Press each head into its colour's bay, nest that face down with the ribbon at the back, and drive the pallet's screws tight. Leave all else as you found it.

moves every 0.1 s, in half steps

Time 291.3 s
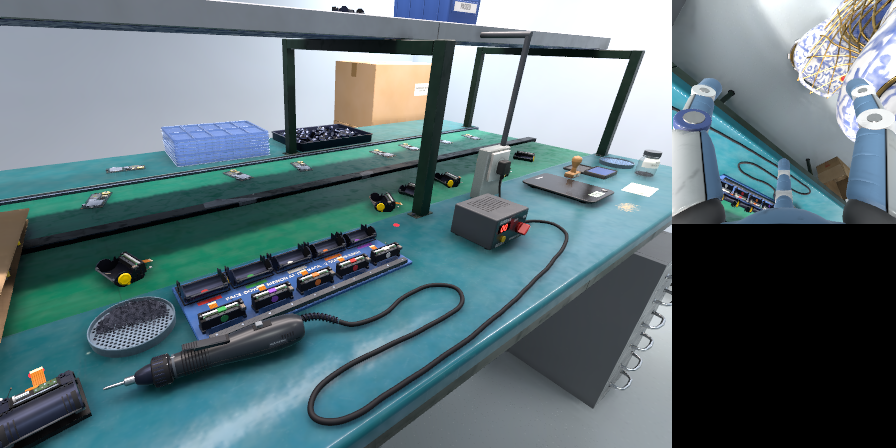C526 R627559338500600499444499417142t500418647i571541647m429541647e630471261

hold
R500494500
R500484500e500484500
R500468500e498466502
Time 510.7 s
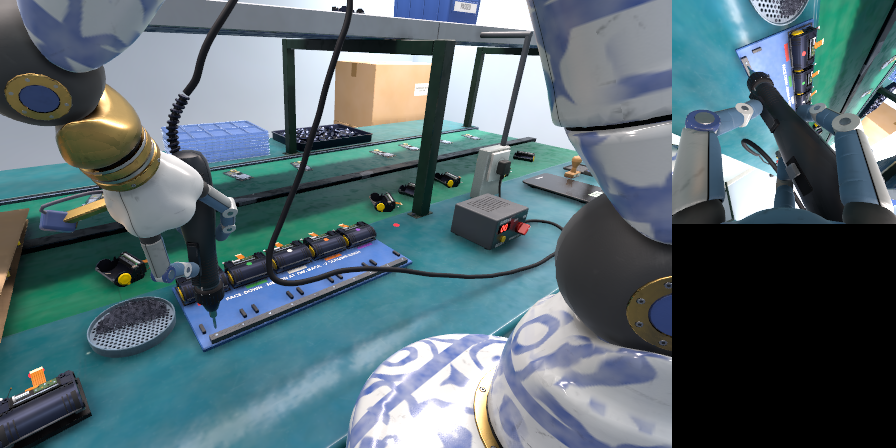C526 R458555346511582556512443581041t500464646i520513646m480513646e515453311

hold
hold
R500502500
R498508502
R498510502
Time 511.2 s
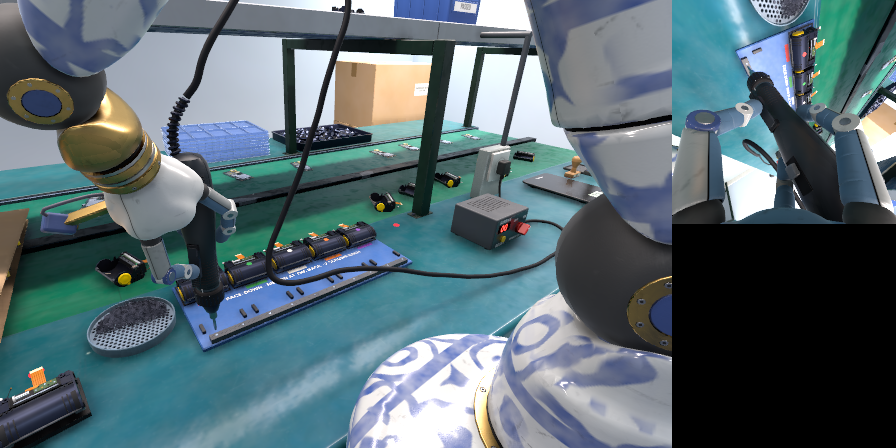C526 R458556346511582556512443581041t500464646i520513646m480513646e515453311

R500508500
R502508500
R502506500
hold
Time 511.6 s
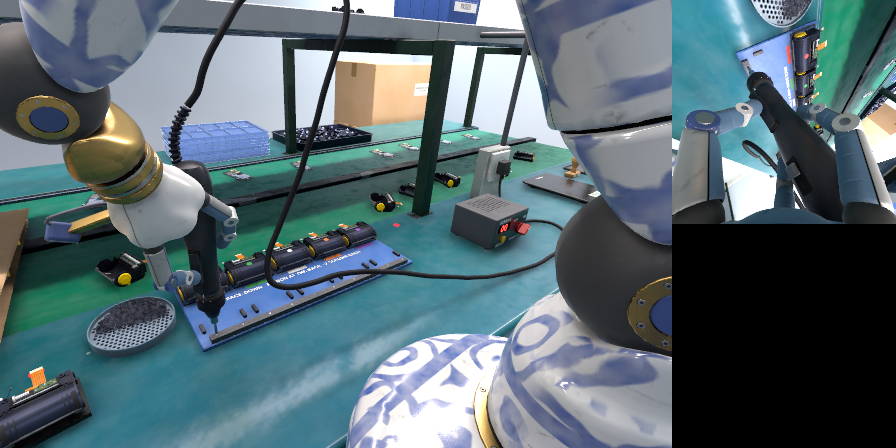C526 R458558346511582556512443581041t500464646i520513646m480513646e514454311

R500500498
hold
hold
R498482504
R493466511
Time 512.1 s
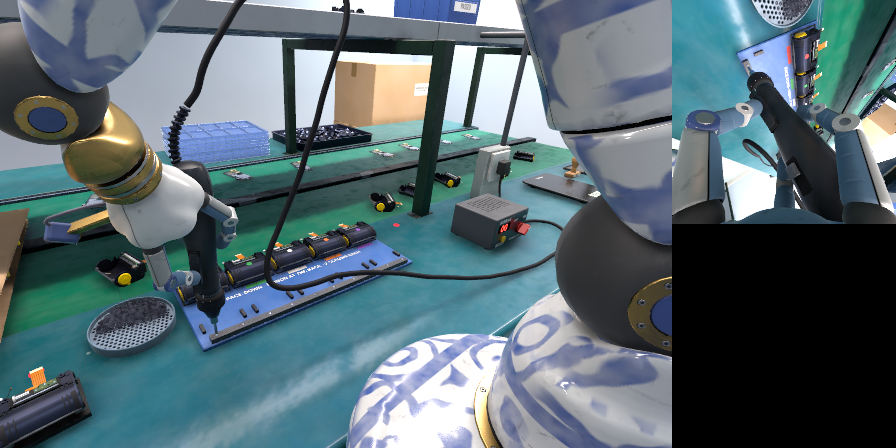C526 R458558346512582556511443581041t500464646i520513646m480513646e514454311

R476456532502502498500
R460456553
R447464570
R445472574
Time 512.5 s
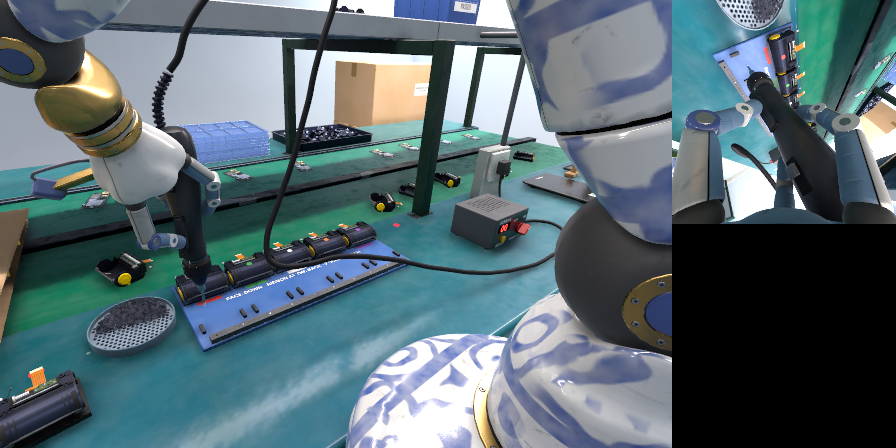C526 R450549356513582556512443581041t500464646i520513646m480513646e512455315

R445482576
R445492574
R454502565
R463506551e470534532
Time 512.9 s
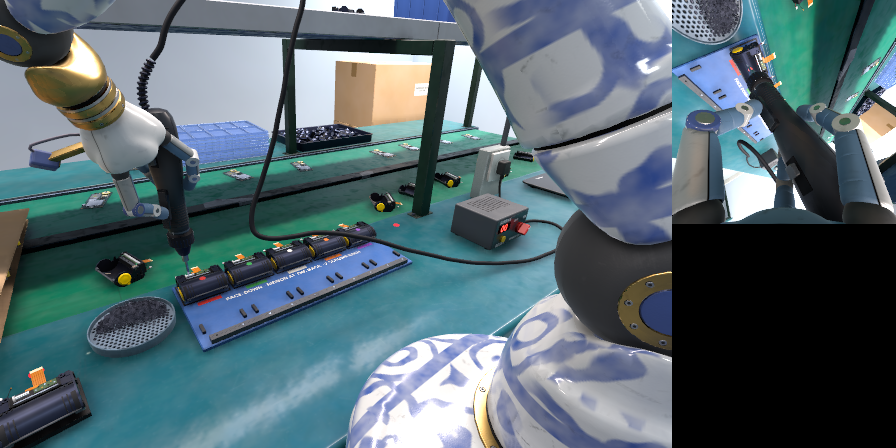C526 R439548371513582555512443581041t500464646i520513647m480513646e504463322

R474508532
R485508519
R494504506
hold
